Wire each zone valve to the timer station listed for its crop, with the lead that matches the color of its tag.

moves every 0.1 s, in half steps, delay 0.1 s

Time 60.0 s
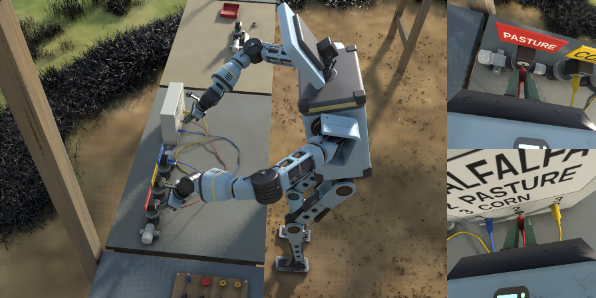C547 R455873650439579506509500600012e541796692 L442859504439579506509499600012e542787476

R480498504 L480500502
R476500504 L478500502
R472500504 L476500504
R478500504 L480500502
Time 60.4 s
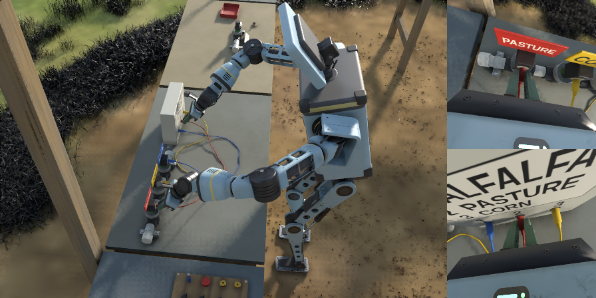C547 R453872651440580506509500600012e540796690 L440859504440580506509499600012e540787478

hold
hold
R492500502 L494500500
R502500502 L504500500
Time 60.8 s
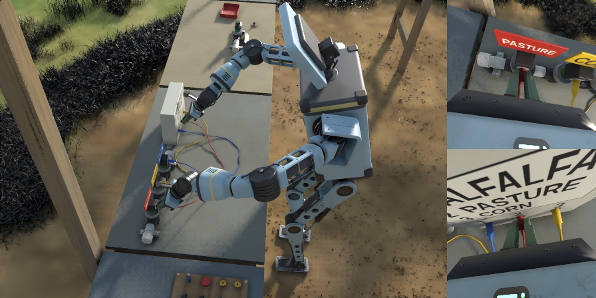C547 R453872650441580506509500600012e540796690 L440859504440580506509499600012e540787479

R506500502 L506500500
hold
hold
R502498500500500500500 B500500500
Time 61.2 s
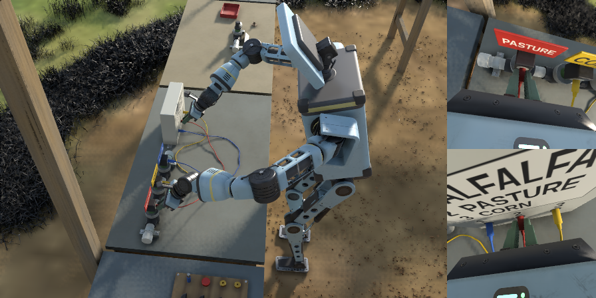C547 R453873651439579505509500600012e541796691 L440859504439579506509499600012e541787477

hold
hold
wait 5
R502500500500500500515 L504500500498500500515
hold
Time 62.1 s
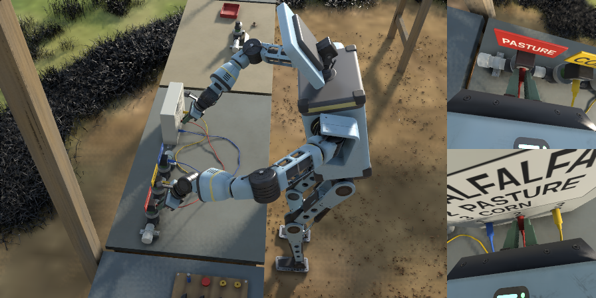C547 R453873651439579505509500600013e541796691 L440859504439579506509500600012e541787477

hold
hold
R498500500500500500507 L500500500500500498507
R506490500 L504492500
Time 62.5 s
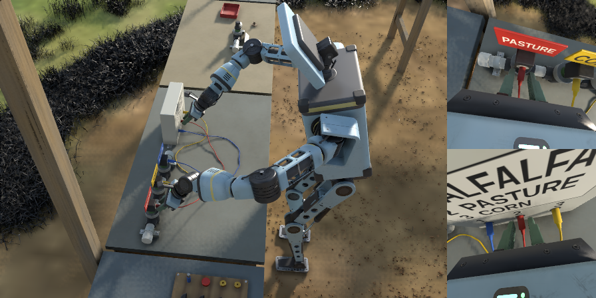C547 R453873651439579505509500600033e541796691 L441859504439579505509500600034e541787477

R516476500502500500500 L512476498
R528458502 L528460494
R542442502 L542448488
R556438508500500498500 L552452480500500498500
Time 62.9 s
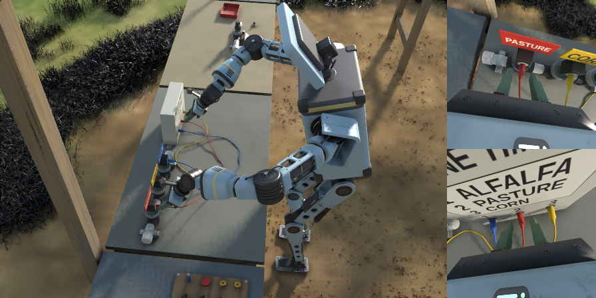C547 R458866651439579506509499600034e542792695 L445853504440580505509500600034e544784474

R566442516498500496500e532452552 L562464472500500496500
R574446520498500494500 L568476466500502496500
R578450522500500494500 L570484460500502496500e562496456
R576452524500500496500 L568484460498500494500
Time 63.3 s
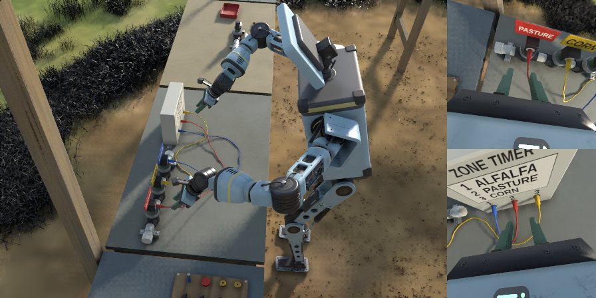C547 R473853654441581505509500600034e549783706 L459846497441581505509500600034e556782463

R572456524500500494500 L566486464
R564464520 L558492468500500496500
R548470514 L542492474
R528482510500500498500 L526496484500500498500
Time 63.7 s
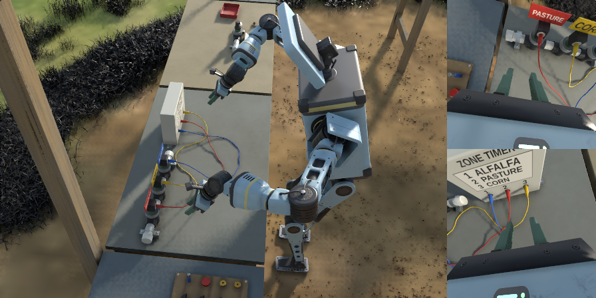C547 R488844659443582505509499600034e559777717 L473843490444582505509500600034e571783455

R510494506
hold
hold
hold
